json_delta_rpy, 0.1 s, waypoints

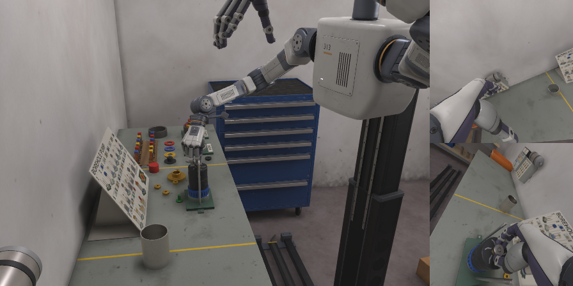R 460 -339 974, -1 0 -100, 64 77 0, 19, tips 15 30 124, 24 64 126, 6 64 125, -10 40 61, -21 40 55. L 530 191 1496, 0 0 -100, -100 0 0, 96, tips 15 12 123, 21 -106 124, 4 -106 125, -13 -107 122, -28 -104 102. Base. Camera 871 873 1589, -34 -86 -39, -93 37 -1

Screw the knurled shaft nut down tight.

{"right": {"position": {"x": 0.5, "y": 0.6, "z": 0.0}, "rotation": {"roll": -0.4, "pitch": -0.2, "yaw": -45.9}, "grip": 0.04, "thumb": {"thumb_x": 1.4, "thumb_y": 9.2, "thumb_z": -2.1}, "index": {"index_x": -1.4, "index_y": -7.4, "index_z": -2.0}, "middle": {"middle_x": -0.1, "middle_y": -3.4, "middle_z": -1.3}, "ring": {"ring_x": 0.0, "ring_y": 1.0, "ring_z": -3.4}, "little": {"little_x": -0.4, "little_y": 0.7, "little_z": -3.0}}, "left": {"position": {"x": 0.7, "y": -0.2, "z": 0.4}}, "base": {"forward": 0.1, "left": 0.2, "turn_left": 0.0}}
